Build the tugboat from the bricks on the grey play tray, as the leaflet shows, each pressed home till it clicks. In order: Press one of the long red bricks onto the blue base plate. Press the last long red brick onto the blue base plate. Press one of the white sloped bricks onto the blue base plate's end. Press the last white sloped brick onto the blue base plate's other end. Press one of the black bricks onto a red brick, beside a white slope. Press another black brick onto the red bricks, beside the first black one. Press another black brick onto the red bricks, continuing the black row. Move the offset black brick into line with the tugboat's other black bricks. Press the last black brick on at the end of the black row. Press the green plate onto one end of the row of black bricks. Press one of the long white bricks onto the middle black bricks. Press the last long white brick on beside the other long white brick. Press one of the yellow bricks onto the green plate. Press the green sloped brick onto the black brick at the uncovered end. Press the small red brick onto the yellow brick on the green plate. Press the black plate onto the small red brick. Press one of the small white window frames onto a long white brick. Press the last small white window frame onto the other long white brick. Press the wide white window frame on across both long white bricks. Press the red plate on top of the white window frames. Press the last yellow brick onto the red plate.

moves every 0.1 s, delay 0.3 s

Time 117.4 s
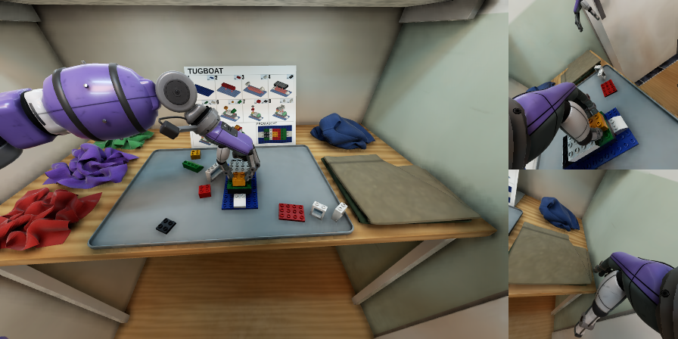C540 R614556287500600500547500588096t515488623i521606624m504606625r487607622e622532196 L491577328501600500400501496025t515473624i523433625m507433625r490458556e403532294 E521539

L500505500
L500508500
L500512500
L500515500
L499513500
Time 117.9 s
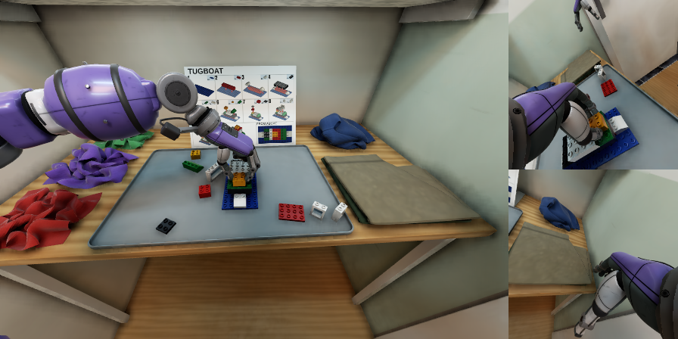C540 R614557287500600500547500588096t515488623i521606624m504606625r487607622e622532196 L492577328501600500400501496025t515473624i523433625m507433625r490458556e403532294 E521539

hold
hold
L499506500t502479494i499511497m499510497
L499500500t500499500i500500501m500501500
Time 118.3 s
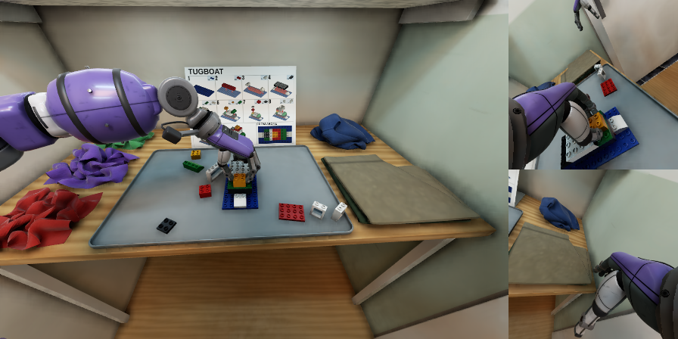C540 R614557287500600500547500588096t515488623i521606624m504606625r487607622e622532197 L492579328501600500400501496025t515474624i523434625m507434624r490458556e403533294 E521539

L499499501t500501500i500499500m500499500
L499499500t500501500i500499500m500499500
L499492500t500501499i500499499m500499499
L498485502t500502500i500498500m500498500
L487482510500505500500t500509500i500491500m500491500r500501504
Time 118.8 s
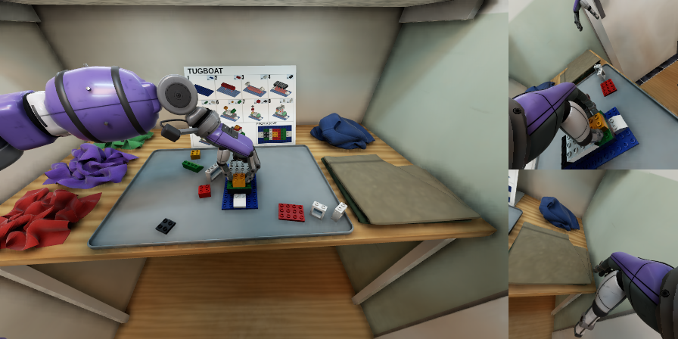C540 R614557287500600500547500588096t515488623i521606624m504606625r487607622e622532196 L491578328501600500400501496029t515476624i523432626m507432625r490458556e403532294 E521539

L473486520500510500500t500513501i500486501m500486501r500502506
L461493529500514500500t500516500i500483500m500483500r500502506e498498499
L455498533500516500500t500513500i500486500m499486500r500501505
L453501535500517501500i500493499m499492500r500500504
